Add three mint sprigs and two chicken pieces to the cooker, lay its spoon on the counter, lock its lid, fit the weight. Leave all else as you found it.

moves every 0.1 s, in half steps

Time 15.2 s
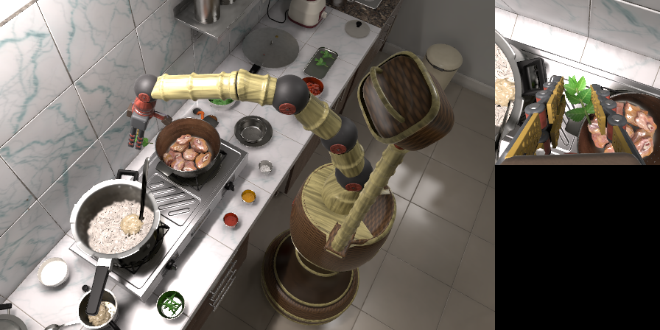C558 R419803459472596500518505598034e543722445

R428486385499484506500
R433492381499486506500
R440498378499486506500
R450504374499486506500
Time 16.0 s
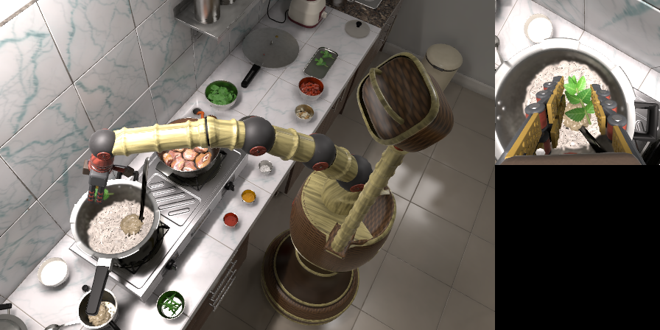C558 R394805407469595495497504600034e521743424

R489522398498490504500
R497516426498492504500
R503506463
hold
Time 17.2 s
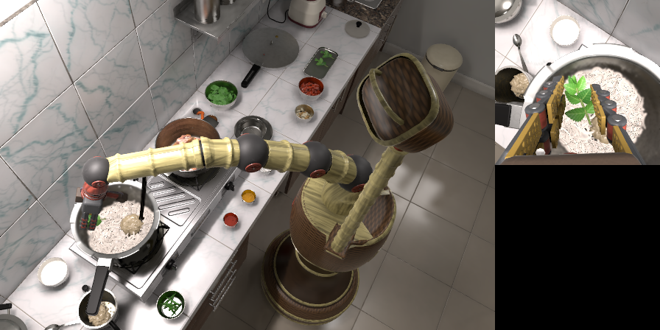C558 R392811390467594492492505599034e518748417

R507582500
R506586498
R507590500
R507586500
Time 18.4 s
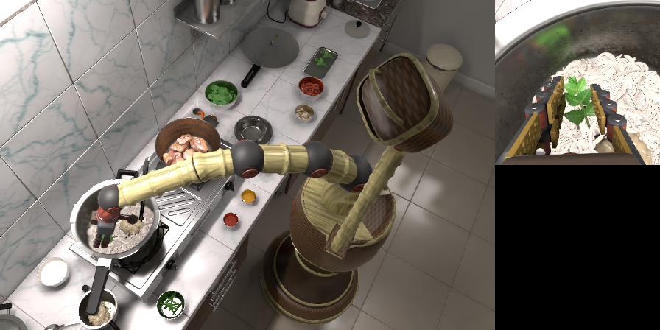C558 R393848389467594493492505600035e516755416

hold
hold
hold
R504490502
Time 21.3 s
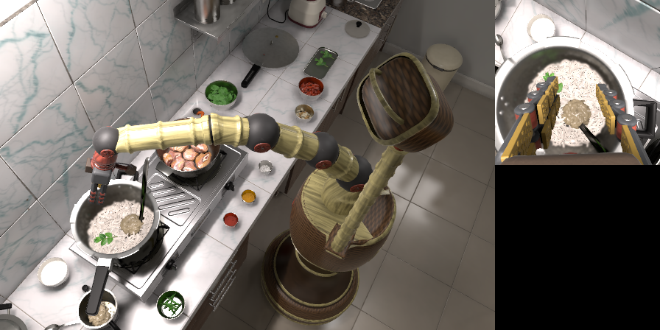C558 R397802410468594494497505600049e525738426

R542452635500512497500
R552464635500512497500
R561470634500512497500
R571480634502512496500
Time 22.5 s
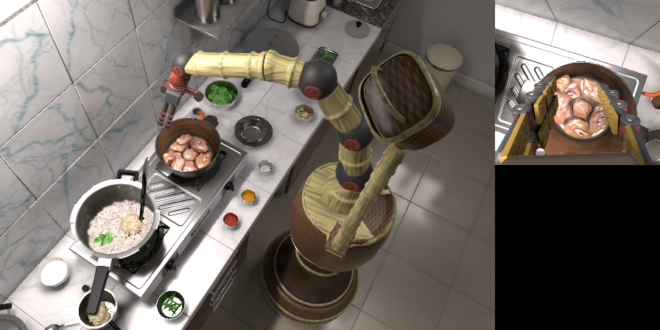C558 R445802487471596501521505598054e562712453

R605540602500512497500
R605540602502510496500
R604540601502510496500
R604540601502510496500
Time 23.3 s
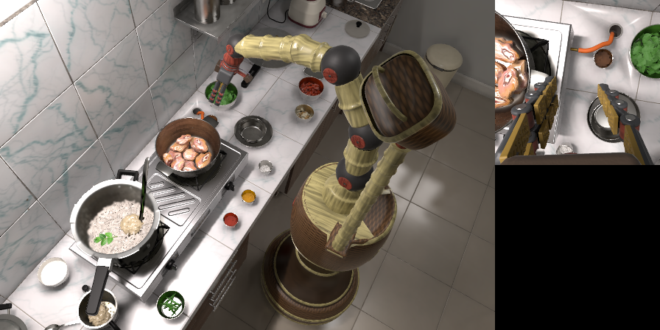C558 R492821532475597504536506593054e579709464

R604540601502510496500
R604540601502510496500
R602540602502510496500
R602542602502510496500
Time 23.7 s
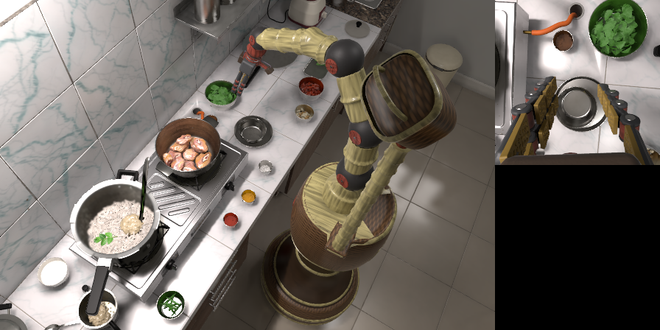C558 R514830553477597506543505590054e583712473

R602540602502512496500
R604540601502512496500
R602540599502510496500
R602540599502510496500
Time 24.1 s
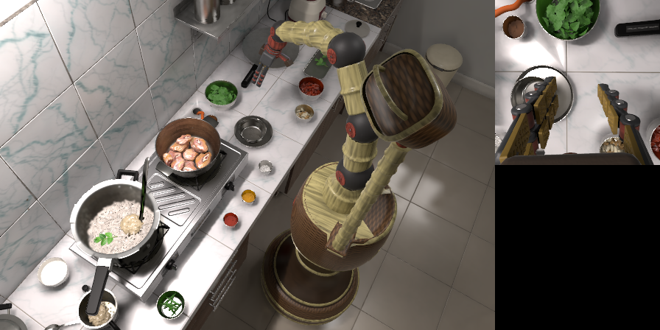C558 R533838571479597507549505587054e587717485

R602540599502510496500
R602540599502510496500
R601540600502512496500
R601540600502512496500
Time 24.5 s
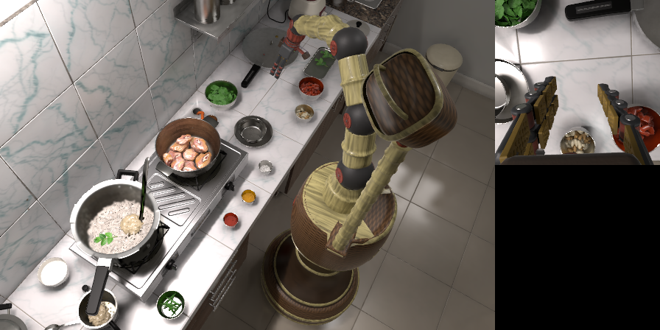C558 R557849595481598508556504583054e592725500

R601540600505510497500
R602540599505510497500
R602540599502510496500
R602540599502510496500
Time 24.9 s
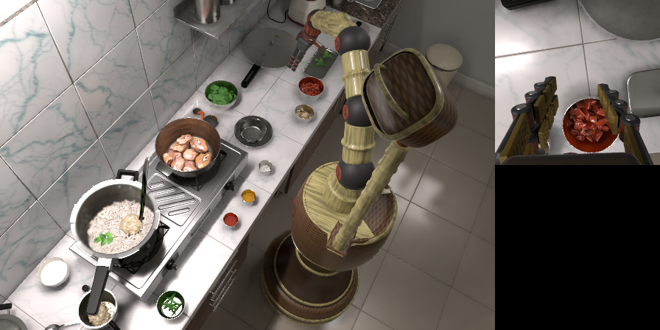C558 R579858616483598509562503579054e600736516

R601540600503512498500
R600540599503512498500
R600540599502510496500
R600540599502510496500
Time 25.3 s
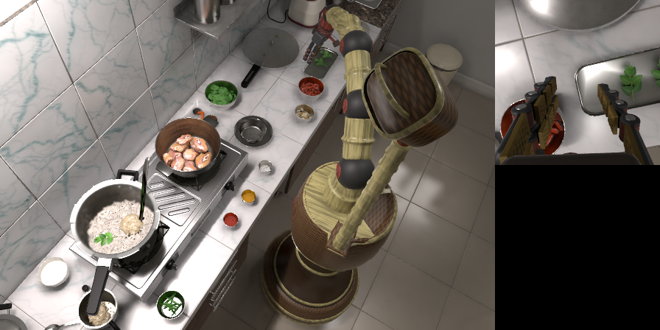C558 R601867636486598510568502574054e609754531

R597538595503510498500
R580532578503508498500
R559522556503506498500
R529510531503504498500
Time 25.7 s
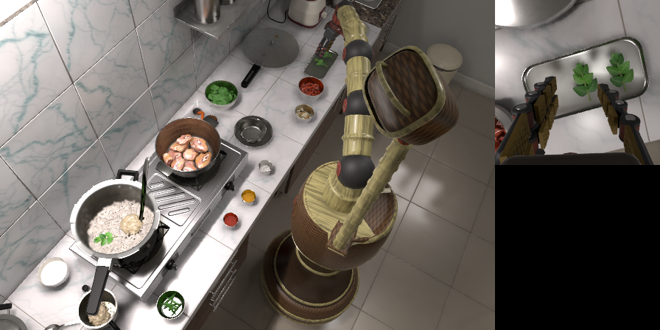C558 R617874652487599511571502570054e617775542

Re502522513
hold
R499494496
hold
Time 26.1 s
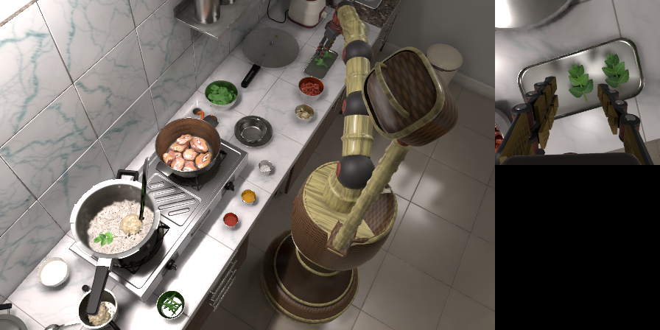C558 R617873652488599512572501570054e618775543

hold
hold
hold
hold
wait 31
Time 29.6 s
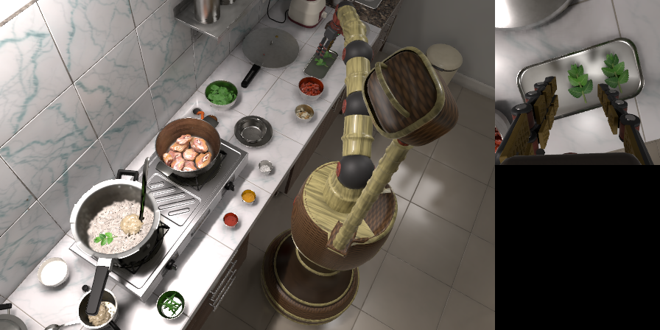C558 R617874652488599512572500570054e618776543

R498522501503502500500
R498550504505502504500
R498564504503502505500
R497554507504502502500
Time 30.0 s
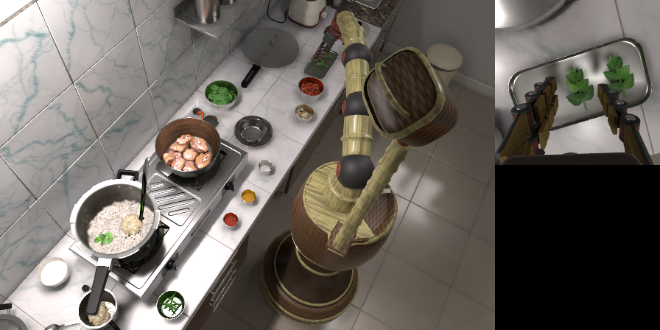C558 R617883653486598514572501569054e618781544

R496544505503502500500
R494534502
R499518498
R500502497
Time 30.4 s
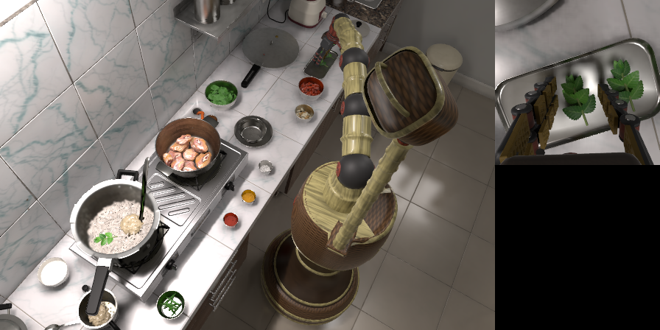C558 R616891655486598515573500568054e618787546

hold
R499496496501500502480
hold
R500496497500500500500
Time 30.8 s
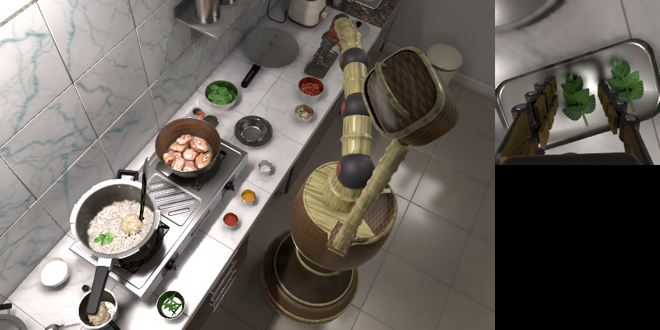C558 R616891655486598515573500568054e618787545

hold
hold
hold
hold
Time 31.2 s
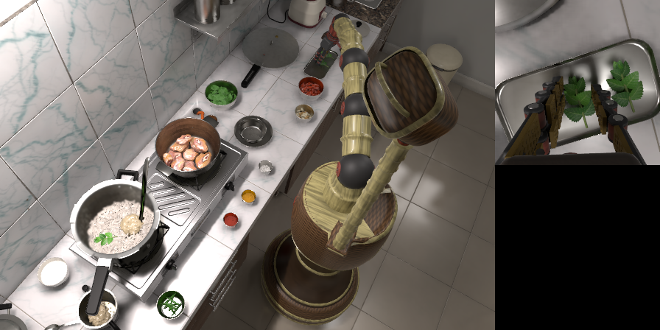C558 R616891655486598515573500568035e618787546

hold
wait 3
R501496494
R498496494
R497496492
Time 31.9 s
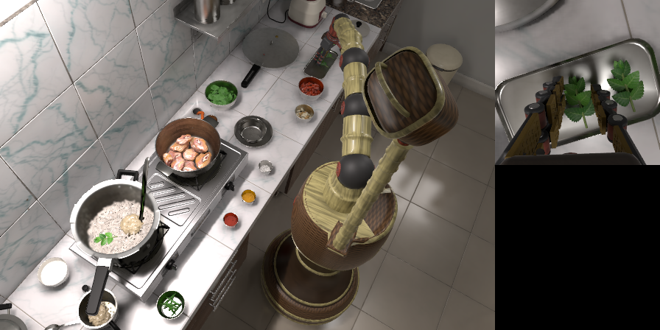C558 R615891655486598515573500568035e618787545

R497496492
hold
hold
hold
R498464494
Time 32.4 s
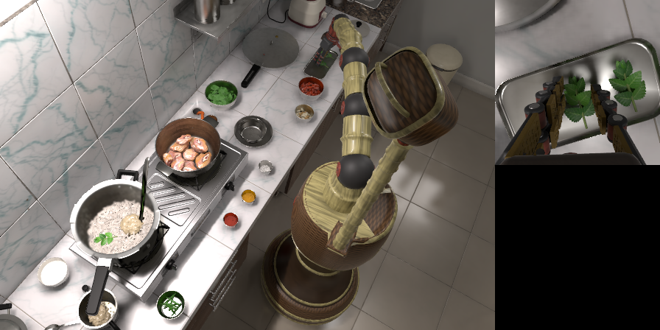C558 R615891654486598515573500568035e618786545

R495432489
R487404482
R478404469
R469404463
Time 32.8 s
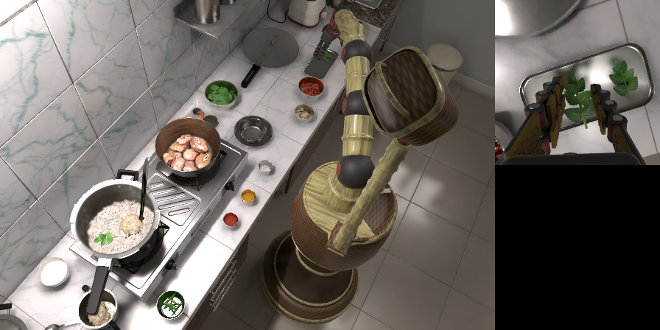C558 R612875651486598516573500568035e616772541

R465410458
R467426460
R475440469
R486466480
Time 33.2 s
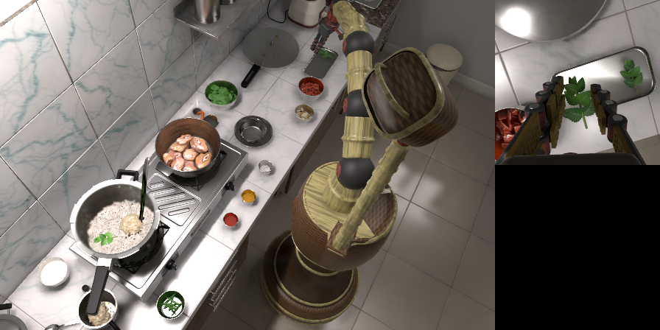C558 R606860644486598516573499568035e613756534

hold
hold
hold
hold
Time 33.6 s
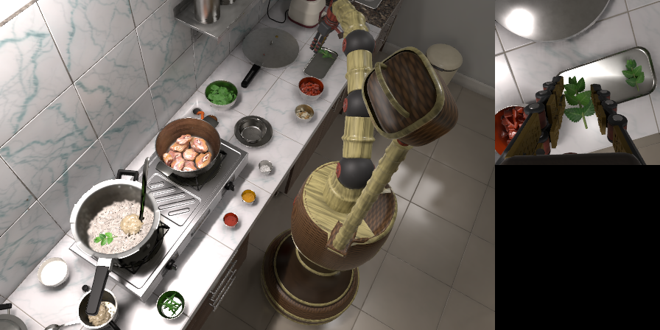C558 R605859644486598515573500568035e612756534

hold
hold
hold
hold
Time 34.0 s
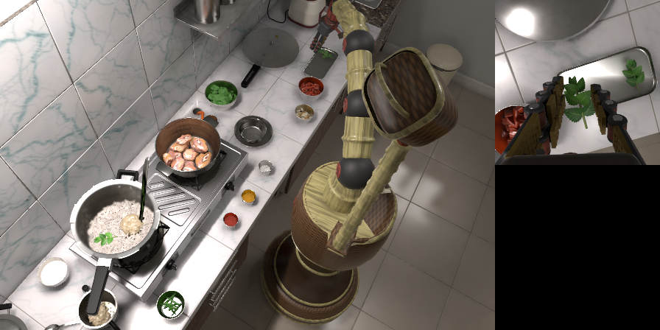C558 R605859643486598515573500568035e612755533

R471486466
R442474436500498500500
R419462413501496502500
R412462408
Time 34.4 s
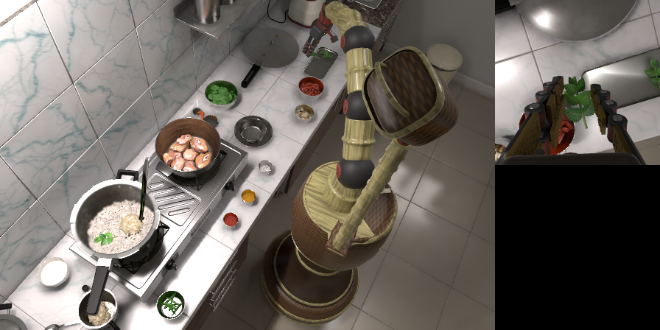C558 R592854630485598515572500570035e607745526

R412466408498496501500
R415468411498496501500
R415468411498496501500
R412466408497496502500
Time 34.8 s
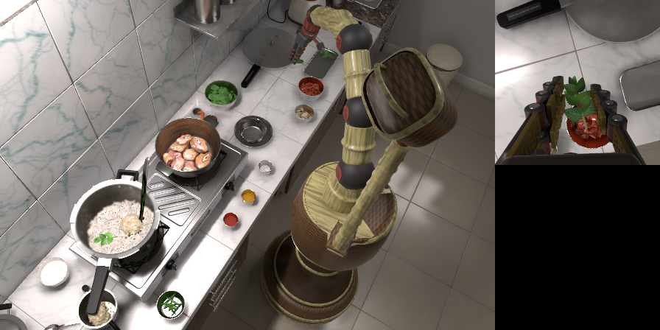C558 R573848612484598515570500571035e599731512

R409464407497496502500
R411464409497496502500
R412466408498496501500
R412466408500496503500
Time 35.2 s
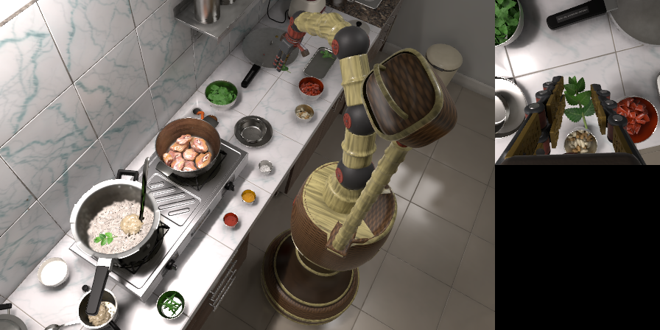C558 R554842594483598515568501573035e593722498

R412466408498496504500
R412466408497496502500
R412466411498496501500
R411464409498496501500
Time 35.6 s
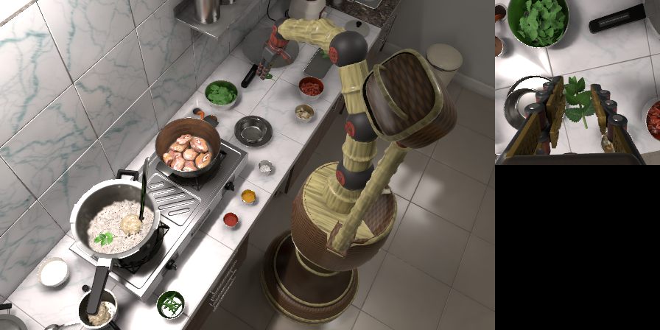C558 R537836577482597514567501574035e588715485

R412464408497496502500
R412466408498496504500
R412466408498496504500
R412466408498496501500
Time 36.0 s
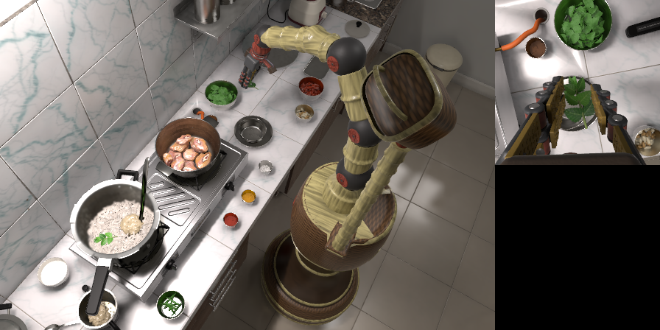C558 R516829556481597513565502576035e584711474

R411466409498496501500
R411466409498496504500
R412466408498496504500
R412466408498496501500
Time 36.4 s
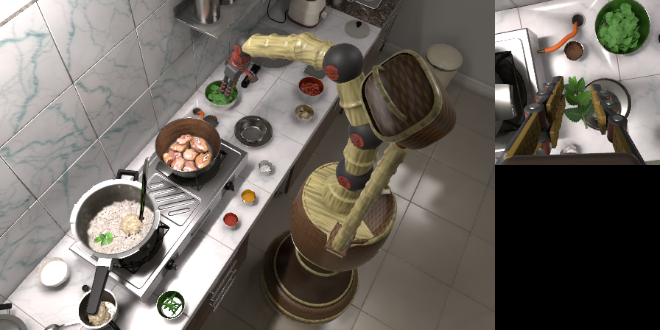C558 R499823540480597513563503578035e581709466

R411464409498496501500
R412464411498496504500
R412466411498496504500
R413468409498496504500
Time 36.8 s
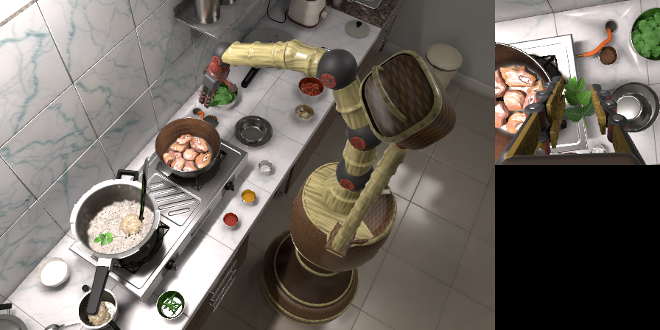C558 R478816519479597512561503579035e576708460

R413468409498496501500
R413466412498494501500
R412466411
R415466411498496504500
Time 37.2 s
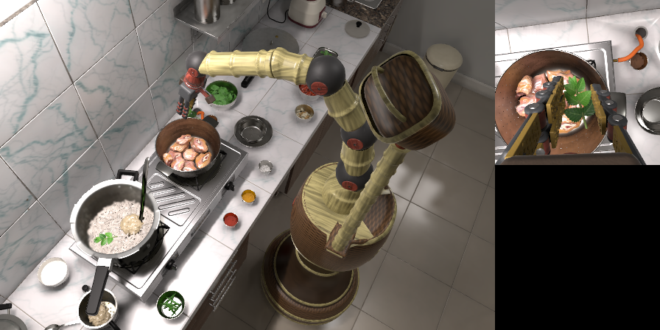C558 R458810500479597512558503581035e567710455

R416468410498496504500
R417468412498496504500
R416470410498496504500
R417474407498496504500
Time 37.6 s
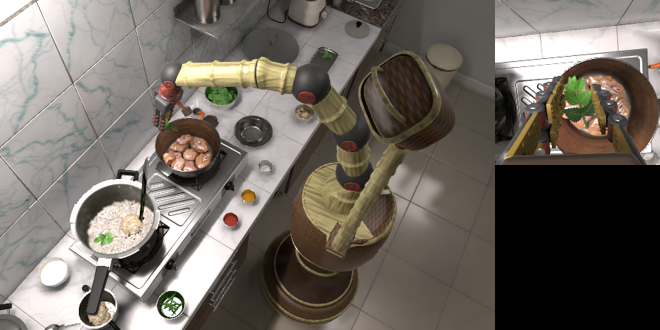C558 R440804481477597510556505583035e557713450

R420480405500496503500
R422482404500496503500
R425488401498496504500
R428492399498496504500
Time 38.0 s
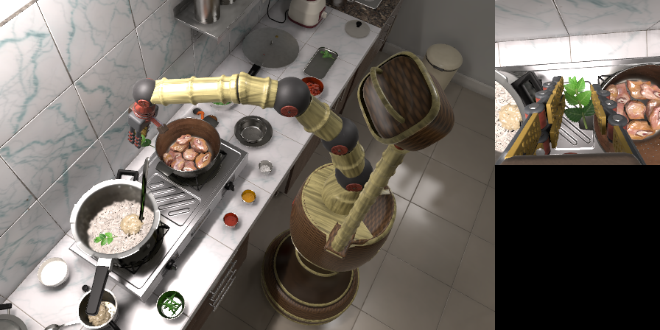C558 R422801460476596510554505584035e545720444

R430498395500496503500
R432500394500496503500
R435508392498496504500
R438514392498494504500
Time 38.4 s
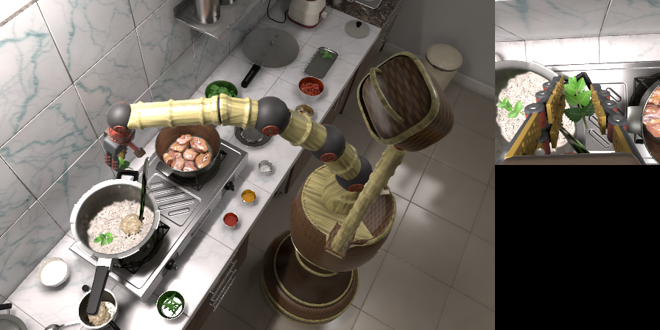C558 R406803438475596509552506585035e532730435

R445520392
R449524394500496503500
R459524404
R469522422
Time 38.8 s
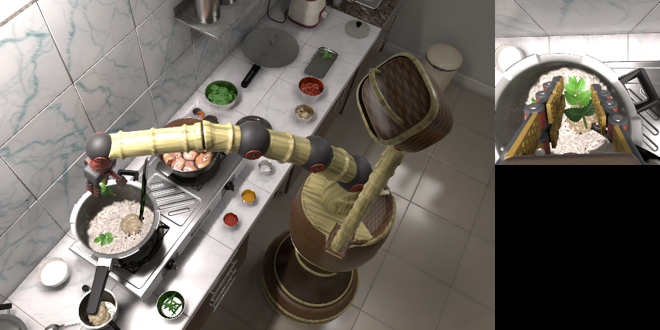C558 R395808416474596509550506587035e519745425

R486510456497498502500
hold
R506494505
hold
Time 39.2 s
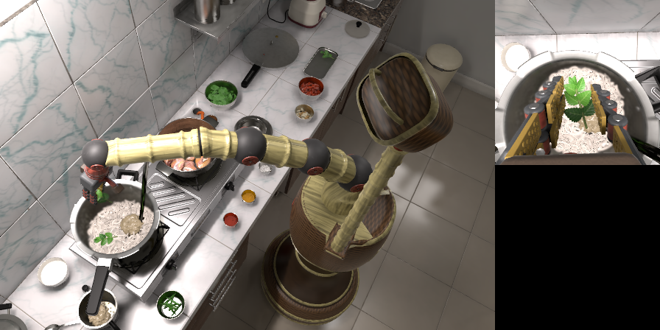C558 R393809413473596507549507587035e517749423

hold
hold
R504498502
R508498504
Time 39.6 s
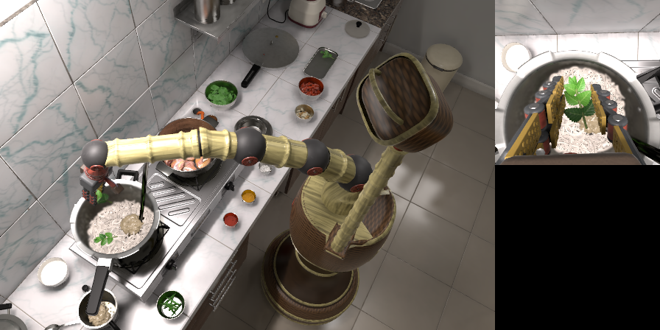C558 R393810413473596507549507587035e517749422

hold
hold
hold
R504496502
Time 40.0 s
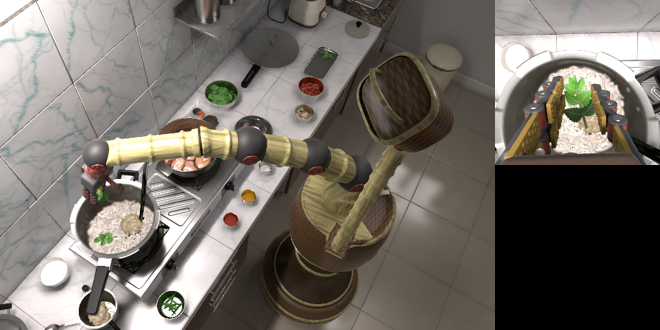C558 R394810413473596507549507587035e517749423

hold
hold
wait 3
R506502501
R506526501
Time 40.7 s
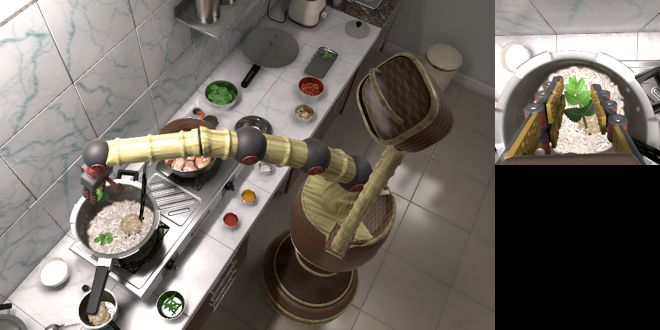C558 R393810413473596507549507587035e517749423

R504554502
R504578502
R504588502
R504592502
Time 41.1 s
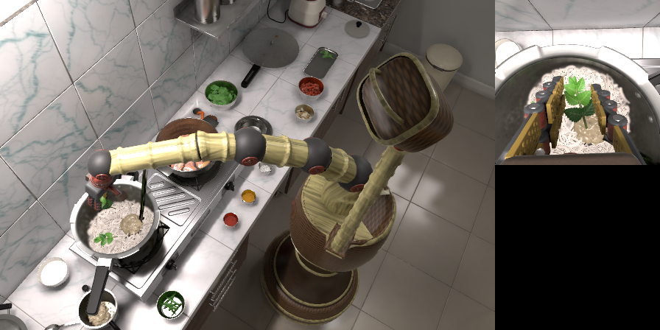C558 R393826413473596507549507587035e517750423

R504588502
R504574502
R506560501
R506546501
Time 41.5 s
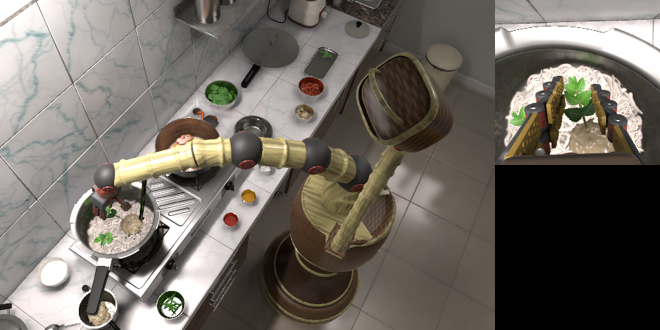C558 R393843413473596507549507587035e515755423

R506536501501500502514
R504518502
R503502500
hold
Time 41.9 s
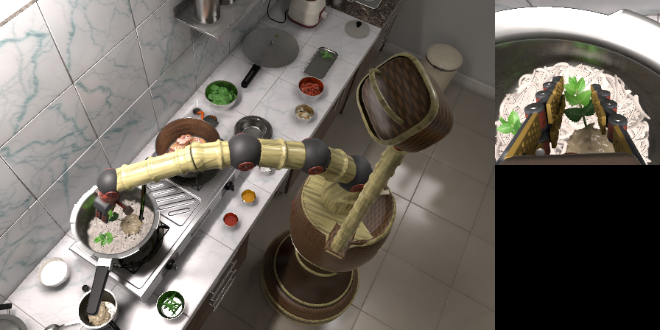C558 R393848413473596508549507587035e514756422

hold
hold
hold
hold
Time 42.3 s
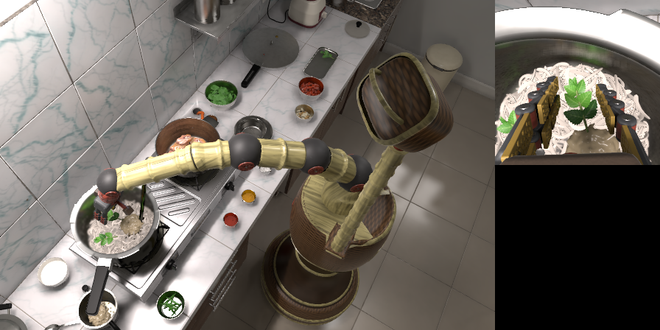C558 R393848413473596508549507587049e514756422

R504490502
R504464502
R503434500
R504408499
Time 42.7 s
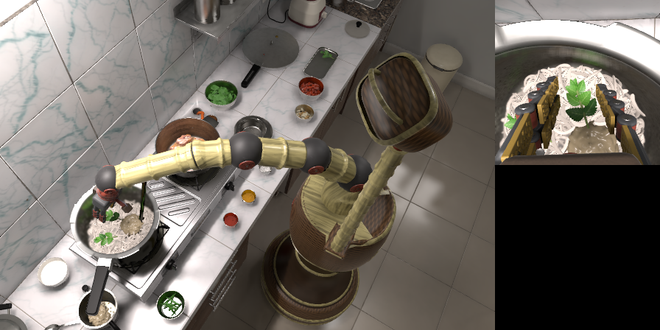C558 R393842413472596508549507587049e515754422

R507400500
R506396501
R504400502
R504414502
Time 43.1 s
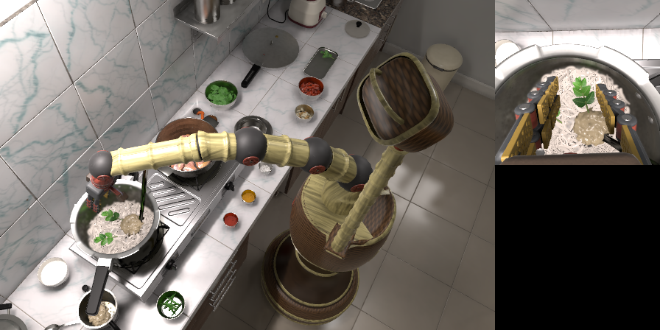C558 R393821413472596508549507587049e517749423

R504432502
R504462502
hold
hold
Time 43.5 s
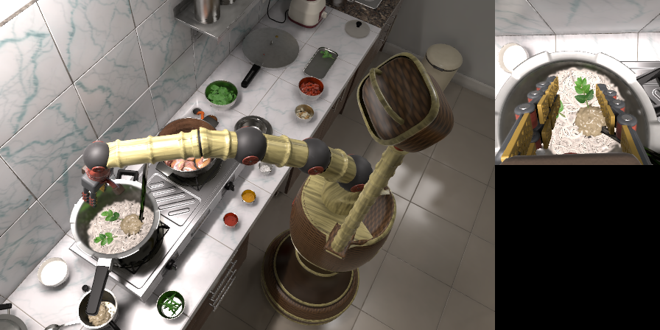C558 R393812413473596508549507587049e517749423

R506496501
hold
hold
R507494503
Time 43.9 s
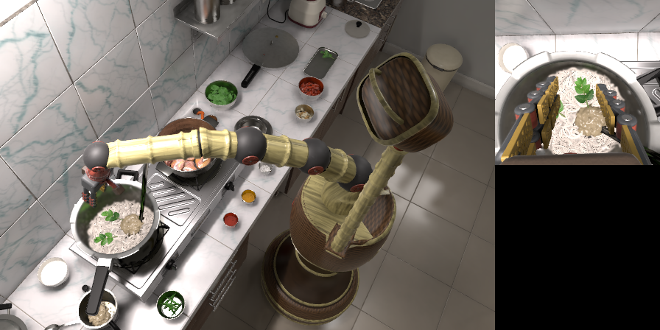C558 R393812413473596508549507587049e517749423

R508494501
R508494501
hold
hold
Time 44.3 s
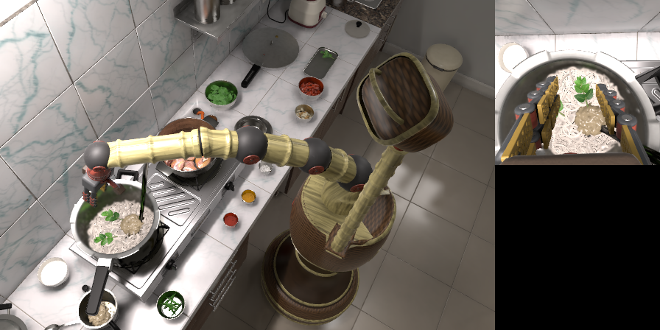C558 R394812413473596508549507587049e518748423

R504496502
R510492515500500500505
R525484546
R544474579500502500500
